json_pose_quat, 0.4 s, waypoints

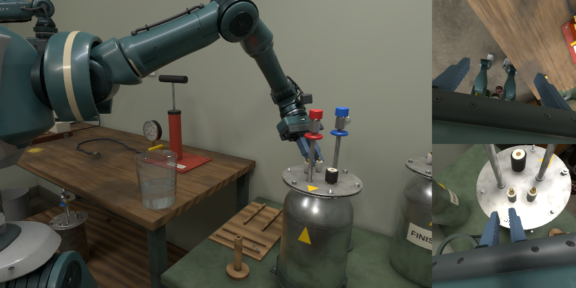R 95 -734 983, -65 -21 -73, -32 95 1, 17. L 484 27 1175, 0 0 -100, 0 -100 0, 110. Base. Camera -553 -408 1231, 95 -11 -29, -11 -99 0
{"right": {"position": [0.095, -0.734, 0.983], "rotation": [0.364, 0.152, -0.917, 0.054], "gripper": 0.017}, "left": {"position": [0.484, 0.027, 1.175], "rotation": [0.000, -1.000, 0.000, 0.000], "gripper": 0.110}, "base": [0.000, 0.000, 0.000]}

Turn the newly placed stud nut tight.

{"right": {"position": [0.098, -0.732, 0.983]}, "base": [0.000, 0.000, 0.001]}
